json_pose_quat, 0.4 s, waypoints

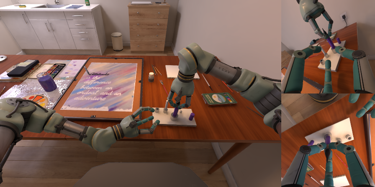R 512 -173 875, 0 0 -100, 83 56 0, 12, tips 0 -14 146, 11 4 145, -12 11 147. L 459 -56 849, 45 -89 0, -89 -45 0, 44, tips 0 30 147, 26 -15 147, -26 -15 146. Base. Head 0 42. Camera 109 0 1310, 74 0 -67, 0 -100 0
{"right": {"position": [0.512, -0.173, 0.875], "rotation": [0.000, -0.471, -0.882, 0.001], "gripper": 0.012, "thumb": [0.000, -0.014, 0.146], "index": [0.011, 0.004, 0.145], "middle": [-0.012, 0.011, 0.147]}, "left": {"position": [0.459, -0.056, 0.849], "rotation": [0.371, 0.603, -0.370, 0.602], "gripper": 0.044, "thumb": [0.000, 0.030, 0.147], "index": [0.026, -0.015, 0.147], "middle": [-0.026, -0.015, 0.146]}, "base": [0.000, 0.000, 0.000], "head": [-0.001, 0.732]}

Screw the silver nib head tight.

{"right": {"position": [0.514, -0.175, 0.875], "rotation": [0.000, -0.478, -0.878, 0.001], "gripper": 0.017, "thumb": [0.000, -0.017, 0.146], "index": [0.014, 0.006, 0.145], "middle": [-0.015, 0.012, 0.147]}, "left": {"position": [0.459, -0.055, 0.849], "thumb": [0.000, 0.031, 0.147], "middle": [-0.026, -0.016, 0.147]}}
